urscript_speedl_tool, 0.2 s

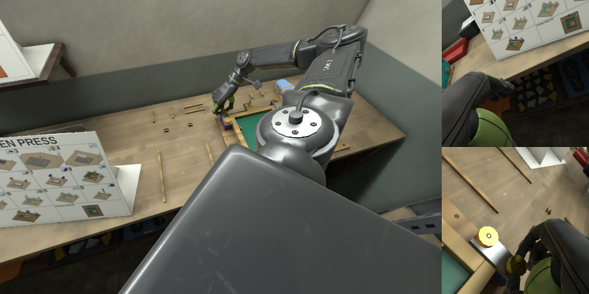R 11 524 514, 0 100 0, -87 0 -50, 8, tips 17 30 105, 18 63 106, 6 43 69, -10 40 61, -21 40 56. L -454 413 -202, 1 100 0, 54 0 -84, 96, tips 15 12 123, 21 -106 124, 4 -106 125, -13 -107 122, -28 -104 102. Base. Head -57 57. Camera 1383, 0 84 54, 100 0 0

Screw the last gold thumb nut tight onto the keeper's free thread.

speedl(in_tool([-0.002, -0.003, -0.003, 0.00, 0.00, 0.65]), a=5) # right
rq_move(255) # right
set_thumb([0.000, 0.000, 0.000]) # right
set_index([0.000, 0.000, 0.000]) # right
set_middle([0.000, 0.000, -0.009]) # right
set_ring([0.000, 0.000, -0.009]) # right
set_little([-0.001, 0.000, -0.006]) # right
speedl(in_tool([0.000, 0.000, 0.000, 0.00, 0.00, 0.00]), a=5) # left
rq_move(0) # left
set_thumb([0.000, 0.000, 0.000]) # left
set_index([0.000, 0.000, 0.000]) # left
set_middle([0.000, 0.000, 0.000]) # left
set_ring([0.000, 0.000, 0.000]) # left
set_little([0.000, 0.000, 0.000]) # left
set_base([0.000, 0.000, 0.00])
set_head([0.00, 0.00])
